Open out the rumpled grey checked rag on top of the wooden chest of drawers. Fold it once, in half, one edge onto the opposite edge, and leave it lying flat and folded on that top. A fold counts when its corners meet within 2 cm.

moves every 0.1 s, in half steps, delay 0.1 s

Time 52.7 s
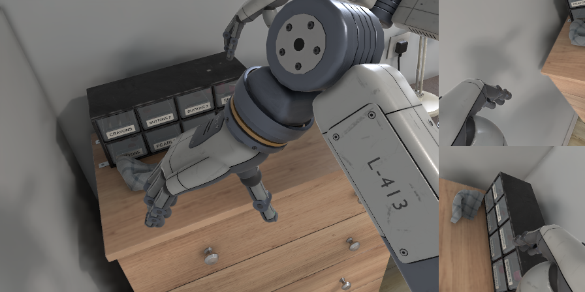C539 R510578420499600500403499525096t515488623i521606624m504606625r487607622l472604602e580569445 L488575316499600500597501475096t515512623i521394624m504394625r487393622l472396602e540564261

hold
Rt507504501i500503499m500501500
Rt537527501i501509496m500509499r500504499
Rt558557487i503525486m500522495r499513495l497504497
Rt551582467i505531479m500539482r497528485l494509493
Rt511588453i505530475m500536479r495531480l490516486
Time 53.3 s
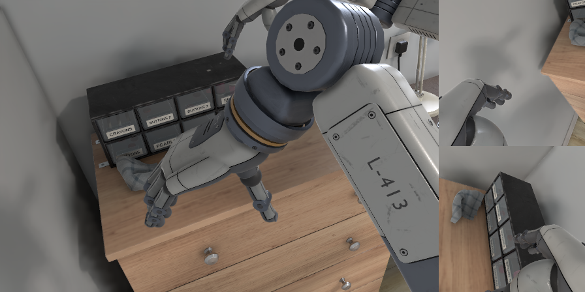C539 R510578420500600500403499525090t551511624i522615620m504616624r487611620l471605602e580569445 L488575316499600499597501475096t515512623i521394624m504394625r487393622l472396602e540564261

Rt486563463i503515485l491516485
Ri501504496m501508493r498509492l494508492
Rt488511494i501502498m501499501l497503497
Rt493498506i501493506m500468519r501487510l499499500
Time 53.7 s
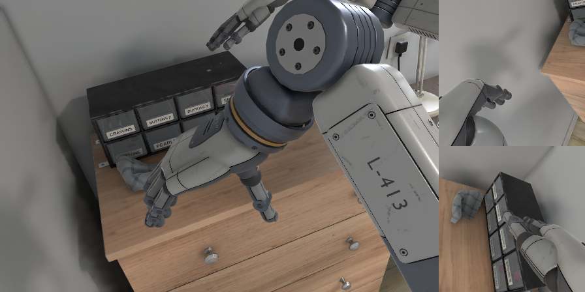C539 R510578420499600500403499525032t563599577i526640601m504652604r483642601l462619590e580569445 L488575316499600499597501475096t515512623i521394624m504394625r487393622l472396602e540564261

Rt491489513i502481515m500414514r503444521l502475513
Rt484482516i502472519m501394471r506404494l512433505
Rt478482513i502480513m501424444r507412454l517422471
Rt483488505i500487506r503452439l511448450
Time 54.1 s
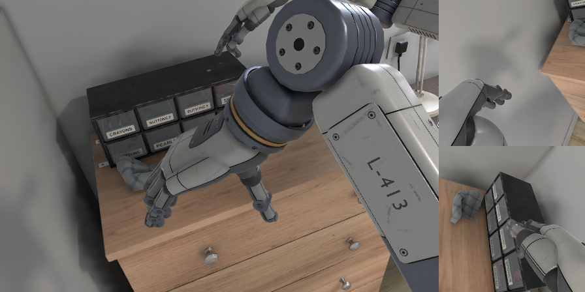C539 R510578420500600500403499525000t551591589i528623615m504568618r487585621l467589606e580569445 L488575316499600499597501475096t515512623i521394624m504394625r487393622l472396602e540564261

Rt490494502i500494502r501490460l507484461
Rt497498499m500500493l503501483
Rt499498501m500501495r500501496l501501495
R496502496t500498500l500500498 L500504503500502500500
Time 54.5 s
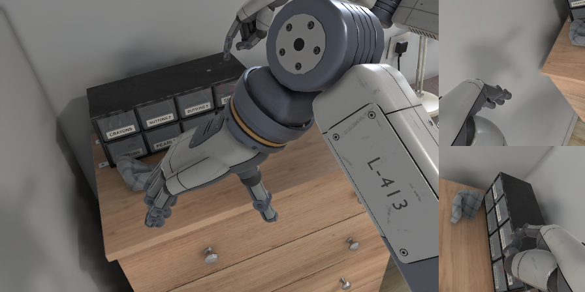C539 R510578420499600500403499525000t533580594i529610621m505539568r490537560l478537558e580569445 L488575316499600499597501475096t515512623i521394624m504394625r487393622l472396602e540564261

R488506490500502500500l500500499 L503510509500506500500
R472514479501504501500 L504524519500514500500
R459522468501506501500 L505536531500524500500
R447532459500506503500 L506546538500530500500
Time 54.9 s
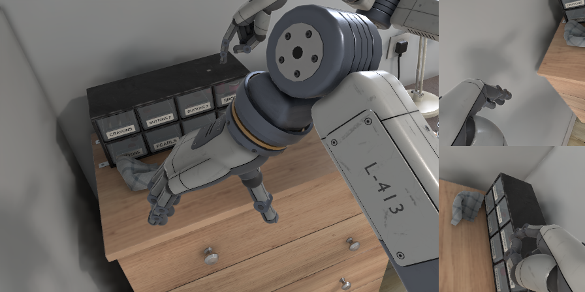C539 R507579418499600500404499527000t533578594i529610621m505540564r490538559l478537555e578570443 L489577318499600499595501470096t515512623i521394624m504394625r487393622l472396602e540566261

R438538454500506503500 L509552544501532499500
R435546454500508503500 L509554547501532499500
R433554458503508503500 L509556547500534500500
R433560467503508503500 L507554545500534500500
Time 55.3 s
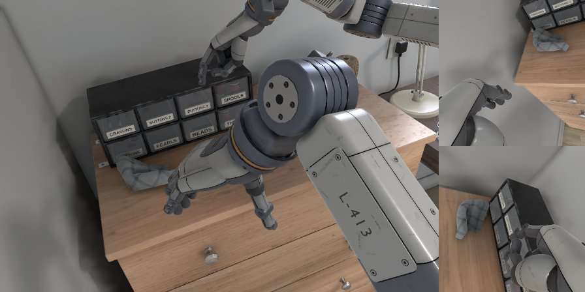C539 R494587409498600500405498531000t533578594i529610621m505540564r490538559l478537555e569572435 L490588327500600500586500449096t515512623i521394624m504394625r487393622l472396602e539571262

R433566478500506503500 L507552545501532499500
R437574488500504503500 L506548541503530500500
R441580498500504503500 L506544536501528501500
R445584503500504503500 L505538531500524500500
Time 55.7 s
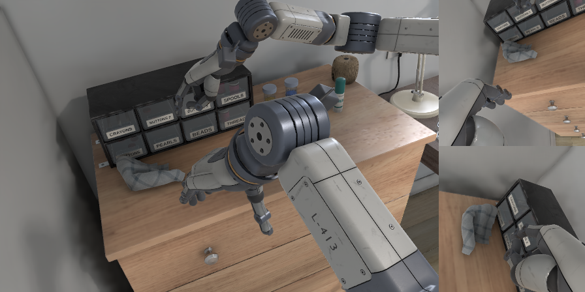C539 R480601403497600502407497536000t533578594i529610621m505540564r490538559l478537555e561577425 L492600337500600500571500429096t515512623i521394624m504394625r487393622l472396602e538577264

R449588507500504503500 L505532528500520500500
R456582509 L505526523501516499500
R466570507 L504520516501512499500
R476552506501500501500 L502512511500508500500
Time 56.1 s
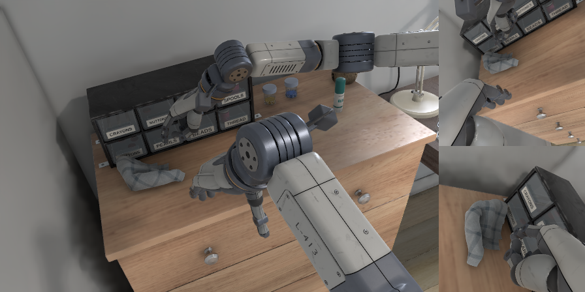C539 R469620404496600501408496538000t533578594i529610621m505540564r490538559l478537555e558583417 L493607343500600500559500419096t515512623i521394624m504394625r487393622l472396602e536580267

R484534504 L501506507500504500500
R491518503 L500504503500502500500
L500502500
hold
